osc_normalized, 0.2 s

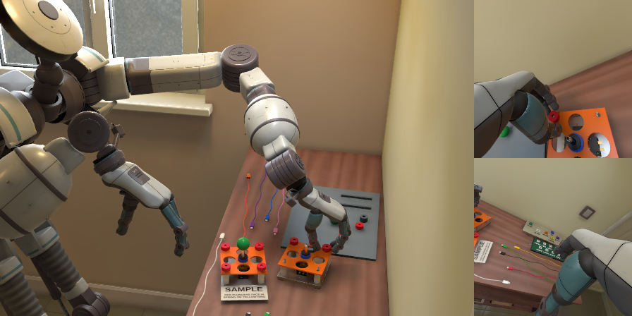R 618 -331 319, 0 0 -100, 100 0 0, 119, tips 21 -14 152, 30 130 154, 6 130 155. L 871 143 72, 1 -1 -100, -89 -45 0, 28, tips 22 -34 153, 33 -82 154, 9 -82 154. Base. Camera 1216 -1279 1059, -35 82 -45, 92 40 1

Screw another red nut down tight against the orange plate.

[0.000, 0.000, 0.000, 0.000, 0.000, 0.000, -1.00, 0.000, 0.000, 0.000, 0.000, 0.000, 0.000, 0.000, 0.000, 0.000, 0.000, -0.006, 0.001, 0.007, 0.007, 0.514, 0.53, 0.000, 0.000, 0.000, 0.000, 0.000, 0.000, 0.000, 0.000, 0.000, 0.000, 0.000, 0.000]
